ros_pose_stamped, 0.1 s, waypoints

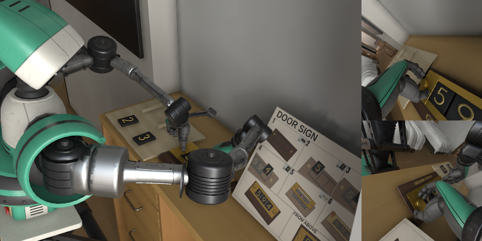R 502 -121 862, 0 0 -100, -49 87 0, 38, tips 15 20 124, 24 73 126, 6 73 125, -10 40 66, -21 39 59. L 502 97 862, 0 2 -100, -48 -88 -2, 38, tips 15 -20 124, 23 -73 125, 6 -73 125, -10 -40 66, -22 -39 60. Base. Camera -96 -971 1701, 41 75 -52, 86 -51 -4
right_pose: {position: {x: 0.5020, y: -0.1211, z: 0.8623}, orientation: {x: 0.255, y: -0.967, z: 0.002, w: 0.000}}
right_gripper: {position: 0.0385}
right_thumb: {thumb_x: 0.0151, thumb_y: 0.0199, thumb_z: 0.1245}
right_index: {index_x: 0.0239, index_y: 0.0732, index_z: 0.1256}
right_middle: {middle_x: 0.0061, middle_y: 0.0735, middle_z: 0.1250}
right_ring: {ring_x: -0.0098, ring_y: 0.0398, ring_z: 0.0659}
right_little: {little_x: -0.0214, little_y: 0.0393, little_z: 0.0593}
left_pose: {position: {x: 0.5019, y: 0.0965, z: 0.8620}, orientation: {x: -0.968, y: 0.250, z: 0.005, w: 0.010}}
left_gripper: {position: 0.0383}
left_thumb: {thumb_x: 0.0152, thumb_y: -0.0201, thumb_z: 0.1243}
left_index: {index_x: 0.0233, index_y: -0.0734, index_z: 0.1252}
left_middle: {middle_x: 0.0064, middle_y: -0.0734, middle_z: 0.1252}
left_ring: {ring_x: -0.0097, ring_y: -0.0400, ring_z: 0.0659}
left_little: {little_x: -0.0217, little_y: -0.0388, little_z: 0.0597}
base: {forward: 0.0000, left: 0.0000, turn_left: 0.000}

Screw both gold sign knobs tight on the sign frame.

right_pose: {position: {x: 0.5030, y: -0.1194, z: 0.8603}, orientation: {x: 0.252, y: -0.968, z: 0.000, w: -0.002}}
right_gripper: {position: 0.0262}
right_thumb: {thumb_x: 0.0151, thumb_y: 0.0289, thumb_z: 0.1245}
right_index: {index_x: 0.0239, index_y: 0.0642, index_z: 0.1256}
right_middle: {middle_x: 0.0061, middle_y: 0.0655, middle_z: 0.1250}
right_ring: {ring_x: -0.0098, ring_y: 0.0397, ring_z: 0.0663}
right_little: {little_x: -0.0207, little_y: 0.0386, little_z: 0.0594}
left_pose: {position: {x: 0.5019, y: 0.0965, z: 0.8600}, orientation: {x: -0.967, y: 0.254, z: 0.007, w: 0.008}}
left_gripper: {position: 0.0273}
left_thumb: {thumb_x: 0.0152, thumb_y: -0.0281, thumb_z: 0.1243}
left_index: {index_x: 0.0233, index_y: -0.0654, index_z: 0.1252}
left_middle: {middle_x: 0.0064, middle_y: -0.0654, middle_z: 0.1252}
left_ring: {ring_x: -0.0097, ring_y: -0.0410, ring_z: 0.0646}
left_little: {little_x: -0.0216, little_y: -0.0387, little_z: 0.0597}
base: {forward: -0.0003, left: 0.0001, turn_left: 0.000}
